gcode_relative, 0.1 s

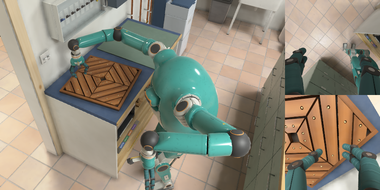R 536 -424 97, -5 -1 -100, 98 17 -5, 49, tips 0 -34 145, 12 33 147, -12 32 147. L 301 415 224, 0 -1 -100, 0 -100 1, 126, tips 0 75 145, 12 -74 147, -12 -74 147. Base. Camera 493 887 1209, -21 -67 -71, -97 24 6

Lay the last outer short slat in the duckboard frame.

T1 G91 G1 X-20.5 Y-11.4 Z2.6 A0.1 B-0.3 C0.0 S49.2
